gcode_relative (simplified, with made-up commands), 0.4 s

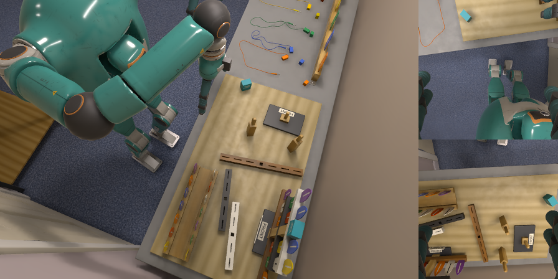R 458 4 351, 0 1 -100, -19 98 1, 126, tips 0 -75 146, 12 74 147, -12 74 147. L 336 161 425, 0 0 -100, 0 -100 0, 126, tips 0 75 145, 12 -74 147, -12 -74 147. Base. Camera 669 -345 985, -20 31 -93, 85 52 -1

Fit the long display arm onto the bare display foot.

M100 (base) 9.3 1.0 -3.5
